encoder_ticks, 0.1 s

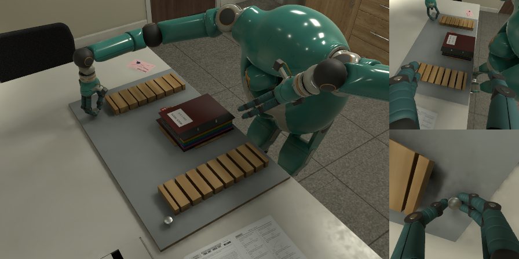R joints 65 65 -27 65 69 -94 -17, 570 -475 40, 0 0 -100, 92 39 1, 17, tips 0 -19 145, 12 16 146, -12 16 146. L joints 89 111 -41 137 -34 55 -130, 325 144 328, 5 -71 -70, -100 -6 -1, 126, tips 0 75 145, 12 -74 147, -12 -74 147. Torso joints 408. Base. Camera 983 644 947, -47 -57 -67, -77 64 0
2783,2787,1743,2789,2831,973,1858,17,0,-19,145,12,16,146,-12,16,146,3059,3311,1579,3606,1666,2674,570,126,0,75,145,12,-74,147,-12,-74,147,408,0,0,2048

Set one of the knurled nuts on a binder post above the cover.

2793,2809,1749,2837,2847,935,1840,3,0,-8,142,12,8,143,-12,9,144,3059,3312,1579,3607,1667,2673,569,126,0,75,145,12,-74,147,-12,-74,147,408,0,0,2048
